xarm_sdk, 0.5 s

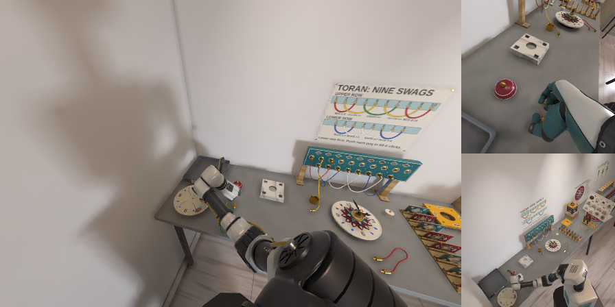R 453 -454 62, 40 -16 -90, -80 -54 -26, 12, tips 18 28 107, 17 66 108, 6 44 74, -10 40 66, -22 39 59. Base. Head -45 35. Camera 57 -67 717, 58 -58 -58, -71 -71 0
arm.set_servo_cartesian([452.6, -453.7, 62.3, -164.2, -20.1, -61.9])
arm.set_gripper_position(104)
arm.move_thumb(17.7, 28.1, 106.5)
arm.move_index(17.3, 66.1, 107.9)
arm.move_middle(6.5, 43.6, 74.0)
arm.move_ring(-9.8, 40.1, 66.1)
arm.move_little(-21.7, 39.0, 59.1)
base.move(0.0, 0.0, 0.0)
head.move(-44.9, 35.0)

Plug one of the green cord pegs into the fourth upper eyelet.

arm.set_servo_cartesian([433.8, -410.4, 42.2, -179.8, -24.1, -56.1])
arm.set_gripper_position(105)
arm.move_thumb(17.7, 28.1, 106.6)
arm.move_index(17.1, 65.9, 107.9)
arm.move_middle(5.7, 43.9, 73.9)
arm.move_ring(-9.8, 40.0, 65.6)
arm.move_little(-21.6, 38.9, 59.1)
base.move(0.0, -0.1, 0.0)
